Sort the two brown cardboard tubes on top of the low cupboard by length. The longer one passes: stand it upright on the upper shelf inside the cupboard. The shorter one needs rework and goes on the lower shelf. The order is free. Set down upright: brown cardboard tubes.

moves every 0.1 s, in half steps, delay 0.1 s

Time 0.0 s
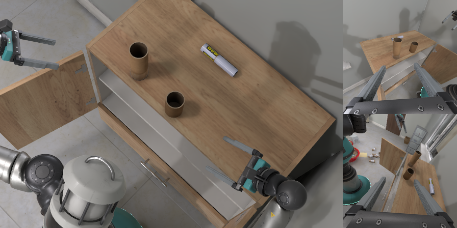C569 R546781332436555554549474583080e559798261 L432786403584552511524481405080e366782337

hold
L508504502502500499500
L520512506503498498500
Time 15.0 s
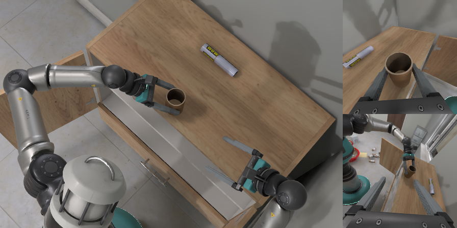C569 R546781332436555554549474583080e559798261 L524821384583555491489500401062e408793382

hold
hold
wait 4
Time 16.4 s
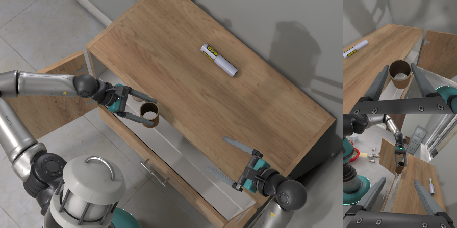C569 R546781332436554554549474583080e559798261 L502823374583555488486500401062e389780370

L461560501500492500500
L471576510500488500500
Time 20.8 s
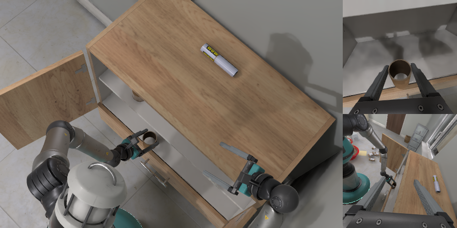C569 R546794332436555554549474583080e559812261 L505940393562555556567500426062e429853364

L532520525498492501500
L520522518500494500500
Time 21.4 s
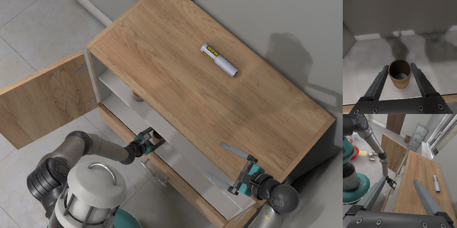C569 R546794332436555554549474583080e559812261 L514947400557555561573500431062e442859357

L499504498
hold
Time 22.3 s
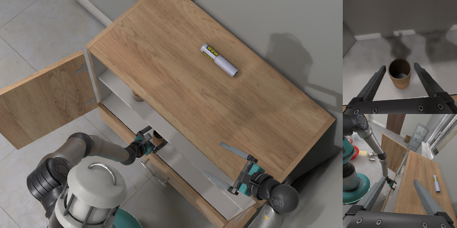C569 R546794332436555554549474583080e559812261 L514948400557555561573501431080e443859356

L477498477
L465494463
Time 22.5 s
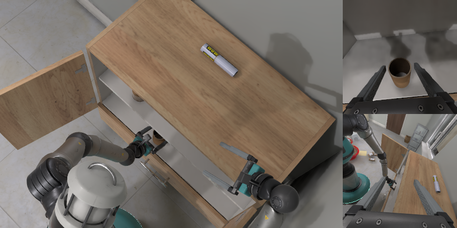C569 R546794332436555554549474583080e559812261 L513948399557555561573500431080e442859357

L456490454e454492514
L449488447499500498500e453490512
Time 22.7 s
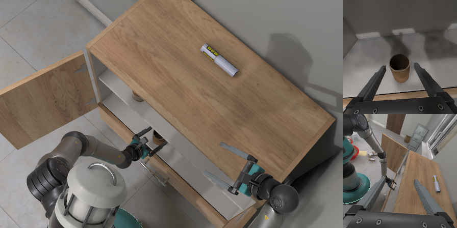C569 R546794332436555554549474583080e559812261 L509947395557555561573501431080e437859357

L449486447
L453482449
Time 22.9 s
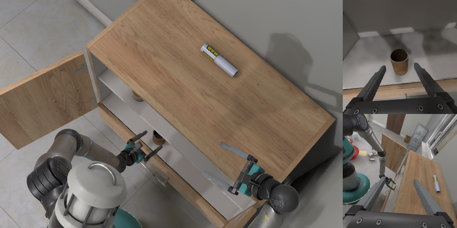C569 R546794332436555554549474583080e559812261 L504946389557555561573500431080e432857359

L455478453
L456472454
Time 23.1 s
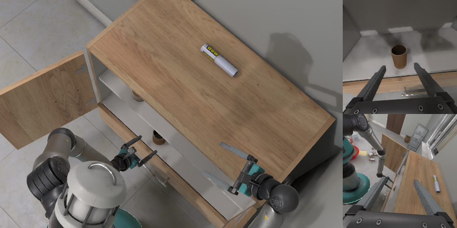C569 R546794332436555554549474583080e559812261 L498944383558555561573500431080e427856359

L462472460
L473478472
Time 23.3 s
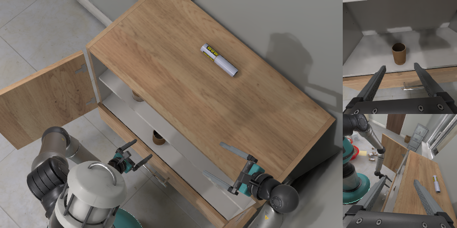C569 R546794332436555554549474583080e559812261 L493941378558555561573500431080e422855360

L486488485
L496496493
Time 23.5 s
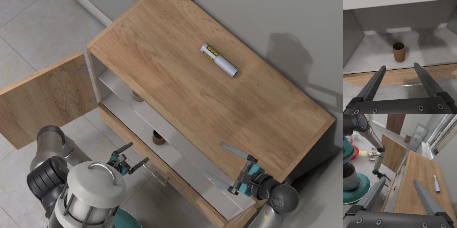C569 R546794332436555554549474583080e559812261 L490938375558555561573500431080e419854360

hold
hold
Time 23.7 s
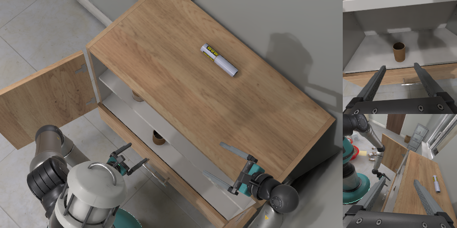C569 R546794332436555554549474583080e559812261 L490937374558555561573500431080e418854360

hold
hold
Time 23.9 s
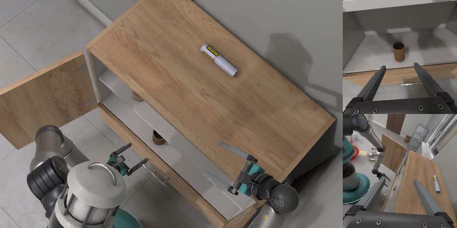C569 R546794332436555554549474583080e559812261 L490938374558555561572500431080e418854360

hold
hold
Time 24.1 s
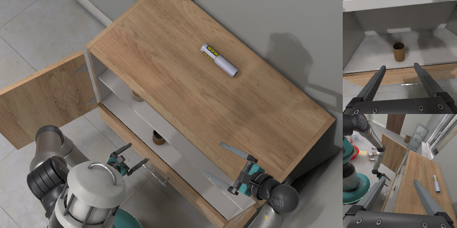C569 R546794332436555554549474583080e559812261 L490938374558555561572500431080e418854360

hold
hold
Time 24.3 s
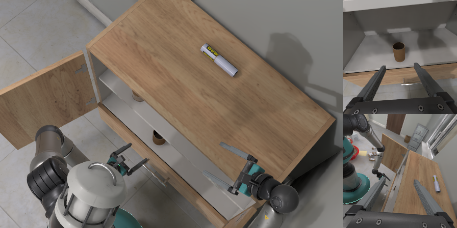C569 R546794332436555554549474583080e559812261 L490938374558555561572500431080e418854360

hold
hold
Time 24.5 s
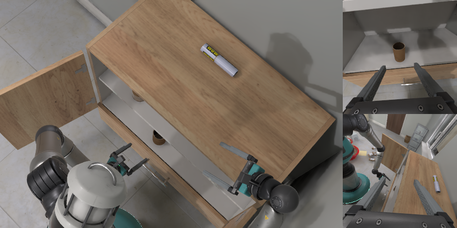C569 R546794332436555554549474583080e559812261 L490938374558555561572500431080e418854360

done
